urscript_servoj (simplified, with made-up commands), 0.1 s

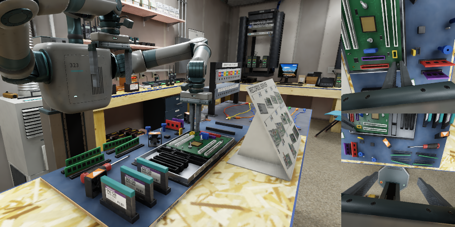R joints 109 19 -72 127 -61 97 -67, 361 -29 255, 0 0 -100, 0 -100 0, 128. L joints 111 46 -120 116 97 -71 163, 539 254 40, 0 0 -100, -99 -14 0, 12. Torso joints 634. Camera 993 -475 325, -61 75 -24, 78 63 0
right: servoj([1.9079, 0.3236, -1.2575, 2.2099, -1.0610, 1.6995, -1.1713])
right: rq_move(0)
left: servoj([1.9336, 0.8081, -2.0888, 2.0307, 1.6877, -1.2408, 2.8513])
left: rq_move(232)
set_torso([0.634])

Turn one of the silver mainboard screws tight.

left: servoj([1.9289, 0.8098, -2.0828, 2.0297, 1.6870, -1.2445, 2.7590])
left: rq_move(255)
